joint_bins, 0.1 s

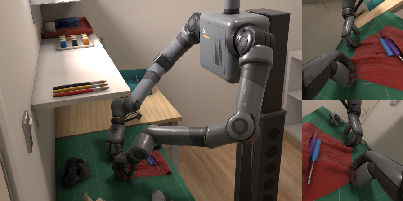R joints 25 42 -55 92 60 -34 -19, 530 -95 793, 3 8 -100, 53 84 9, 0, tips 18 43 119, 24 57 122, 6 61 122, -14 61 121. L joints 20 32 -45 90 58 -42 -30, 531 63 794, 5 -11 -99, -47 88 -12, 4, tips 18 -40 120, 25 -58 122, 6 -62 123, -14 -61 121. Torso joints 757. Base. Camera 732 1206 1581, -25 -89 -38, -95 29 -6

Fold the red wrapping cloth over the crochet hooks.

128 128 128 128 129 128 128 0 128 128 128 128 127 128 128 128 128 128 127 128 128 128 128 128 128 128 128 0 128 127 128 128 128 128 128 129 127 128 128 128 128 128 128 128
